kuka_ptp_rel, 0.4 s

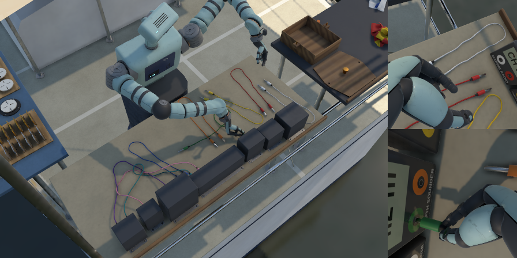R joints 105 14 -94 70 -136 63 22, 623 146 41, 71 62 -34, 0 -47 -88, 0, tips 11 34 105, 16 46 106, 5 37 54. L joints 101 130 -83 124 -91 65 -75, 436 418 221, 56 -66 -50, -18 -68 71, 18, tips 13 -18 104, 13 -61 105, 5 -36 62. Torso joints 171. Base. Camera 1289 -608 1628, -45 31 -84, 61 79 -3

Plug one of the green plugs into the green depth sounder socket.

R: PTP_REL {A1 -0.69, A2 -1.30, A3 0.63, A4 -4.81, A5 2.15, A6 -1.57, A7 -3.58}
R: SET_middle({middle_x 0.0, middle_y 1.1, middle_z -1.8})
L: PTP_REL {A1 -0.04, A2 -0.17, A3 -0.02, A4 -0.11, A5 -0.05, A6 -0.02, A7 0.06}
L: GRIP(17.7)
